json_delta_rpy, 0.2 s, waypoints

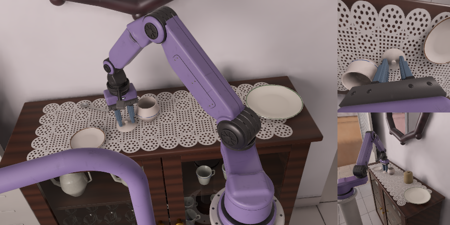R 492 162 29, 0 0 -100, 0 100 0, 31. Camera -377 272 771, 73 -22 -65, -35 -93 -8

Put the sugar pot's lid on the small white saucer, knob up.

{"arm": {"position": {"x": 0.0, "y": 0.0, "z": -2.0}, "rotation": {"roll": 0.1, "pitch": -0.1, "yaw": 0.0}}}
